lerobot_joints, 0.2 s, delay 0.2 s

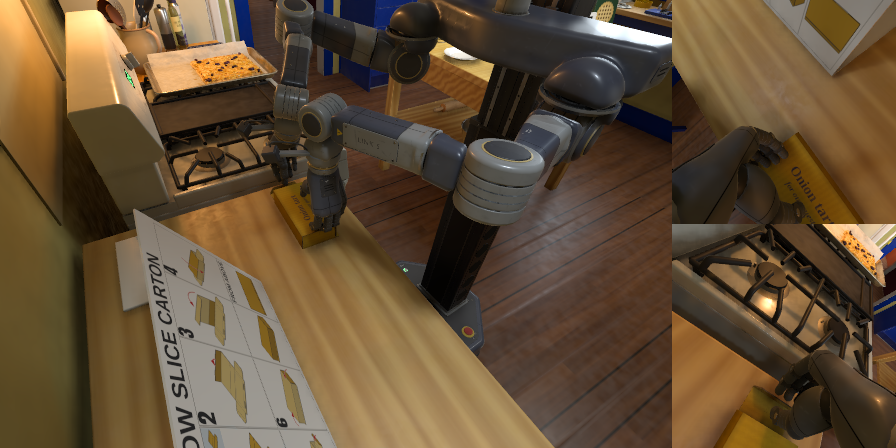R joints 40 101 -103 98 88 -97 152, 452 -226 943, 3 24 -97, -10 -97 -24, 14, tips 15 32 124, 21 61 125, 4 62 125, -12 62 122, -28 64 109. L joints 9 97 -93 79 97 -87 154, 471 -53 976, -5 -61 -79, -9 -78 61, 58, tips 15 -9 124, 21 -82 125, 4 -83 125, -13 -85 122, -28 -87 109. Torso joints 564. Base. Camera 756 466 1499, -41 -59 -69, -83 55 2
{"right_j1.pos": 39.9, "right_j2.pos": 101.0, "right_j3.pos": -102.6, "right_j4.pos": 97.6, "right_j5.pos": 88.3, "right_j6.pos": -96.8, "right_j7.pos": 152.3, "right_grip.pos": 15, "right_thumb_x.pos": 15.3, "right_thumb_y.pos": 32.1, "right_thumb_z.pos": 124.5, "right_index_x.pos": 21.0, "right_index_y.pos": 61.1, "right_index_z.pos": 125.3, "right_middle_x.pos": 4.1, "right_middle_y.pos": 61.5, "right_middle_z.pos": 125.2, "right_ring_x.pos": -12.4, "right_ring_y.pos": 61.8, "right_ring_z.pos": 121.6, "right_little_x.pos": -28.0, "right_little_y.pos": 63.8, "right_little_z.pos": 109.0, "left_j1.pos": 8.7, "left_j2.pos": 97.1, "left_j3.pos": -93.5, "left_j4.pos": 79.0, "left_j5.pos": 97.2, "left_j6.pos": -86.9, "left_j7.pos": 153.9, "left_grip.pos": 61, "left_thumb_x.pos": 15.0, "left_thumb_y.pos": -9.3, "left_thumb_z.pos": 124.5, "left_index_x.pos": 21.1, "left_index_y.pos": -81.9, "left_index_z.pos": 125.3, "left_middle_x.pos": 4.0, "left_middle_y.pos": -82.8, "left_middle_z.pos": 125.1, "left_ring_x.pos": -12.6, "left_ring_y.pos": -85.2, "left_ring_z.pos": 121.6, "left_little_x.pos": -27.5, "left_little_y.pos": -86.8, "left_little_z.pos": 109.4, "t1.pos": 563.6, "forward.pos": 0.0, "left.pos": 0.0, "turn_left.pos": 0.0}

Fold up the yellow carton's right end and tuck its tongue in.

{"right_j1.pos": 36.8, "right_j2.pos": 99.5, "right_j3.pos": -107.4, "right_j4.pos": 96.2, "right_j5.pos": 85.5, "right_j6.pos": -96.5, "right_j7.pos": 154.1, "right_grip.pos": 6, "right_thumb_x.pos": 15.3, "right_thumb_y.pos": 37.6, "right_thumb_z.pos": 123.5, "right_index_x.pos": 21.0, "right_index_y.pos": 58.1, "right_index_z.pos": 124.8, "right_middle_x.pos": 4.1, "right_middle_y.pos": 57.4, "right_middle_z.pos": 125.1, "right_ring_x.pos": -12.4, "right_ring_y.pos": 57.0, "right_ring_z.pos": 121.6, "right_little_x.pos": -27.5, "right_little_y.pos": 58.9, "right_little_z.pos": 109.0, "left_j1.pos": 9.0, "left_j2.pos": 96.2, "left_j3.pos": -93.8, "left_j4.pos": 79.0, "left_j5.pos": 97.1, "left_j6.pos": -86.0, "left_j7.pos": 153.6, "left_grip.pos": 74, "left_thumb_x.pos": 15.1, "left_thumb_y.pos": -9.6, "left_thumb_z.pos": 124.4, "left_index_x.pos": 21.0, "left_index_y.pos": -96.6, "left_index_z.pos": 124.5, "left_middle_x.pos": 4.0, "left_middle_y.pos": -93.6, "left_middle_z.pos": 126.5, "left_ring_x.pos": -12.6, "left_ring_y.pos": -84.5, "left_ring_z.pos": 121.7, "left_little_x.pos": -27.4, "left_little_y.pos": -86.8, "left_little_z.pos": 109.4, "t1.pos": 561.4, "forward.pos": -0.2, "left.pos": 0.0, "turn_left.pos": 0.0}
